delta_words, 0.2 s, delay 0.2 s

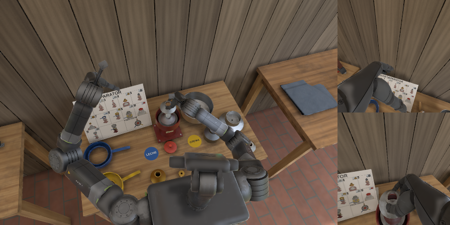R 13 984 691, -57 81 12, 21 0 98, 23, tips 15 19 124, 15 70 125, 6 45 63, -10 42 56, -22 42 51. L -249 705 601, 38 77 51, 80 0 -60, 96, tips 15 12 123, 21 -106 124, 4 -106 125, -13 -107 122, -28 -104 102. Base. Camera 2040, 1 84 54, 100 -1 0

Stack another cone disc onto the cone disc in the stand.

R right 2 down 7 near 1 tipright 1 close 15t501515497i502484496m500500500r500500500l501500500 L right 0 B500500500
